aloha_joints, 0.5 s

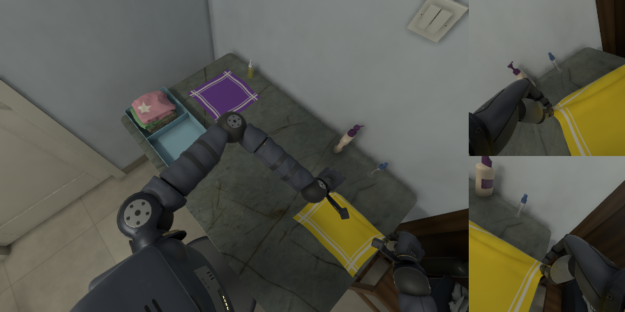R joints 83 46 -98 89 48 -38 60, 679 -199 83, 18 13 -97, 97 12 20, 0, tips 16 38 123, 17 52 124, 6 45 63, -10 43 56, -22 41 51. L joints 91 23 -107 94 37 -65 99, 640 43 93, 21 -8 -97, -97 -12 -20, 0, tips 15 -39 125, 16 -53 126, 6 -45 63, -10 -42 56, -22 -41 51. Torso joints 604. Base. Camera 208 27 876, 22 38 -90, 84 -54 -2
[1.582, 0.396, -1.873, 1.639, 0.653, -1.142, 1.736, 0.00, 0.015, -0.039, 0.125, 0.016, -0.053, 0.126, 0.006, -0.045, 0.063, -0.010, -0.042, 0.056, -0.022, -0.041, 0.051, 1.456, 0.796, -1.717, 1.547, 0.841, -0.670, 1.046, 0.00, 0.016, 0.038, 0.123, 0.017, 0.052, 0.124, 0.006, 0.045, 0.063, -0.010, 0.043, 0.056, -0.022, 0.041, 0.051, 0.604, 0.000, 0.000, 0.000]

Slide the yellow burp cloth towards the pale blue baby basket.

[1.579, 0.415, -1.921, 1.824, 0.487, -1.276, 1.903, 0.00, 0.017, -0.060, 0.117, 0.021, -0.032, 0.117, 0.006, -0.045, 0.063, -0.010, -0.042, 0.056, -0.021, -0.041, 0.051, 1.378, 0.915, -1.674, 1.757, 0.542, -0.692, 1.262, 0.00, 0.017, 0.049, 0.119, 0.019, 0.040, 0.118, 0.006, 0.045, 0.063, -0.010, 0.043, 0.057, -0.022, 0.041, 0.051, 0.603, 0.000, 0.000, 0.000]
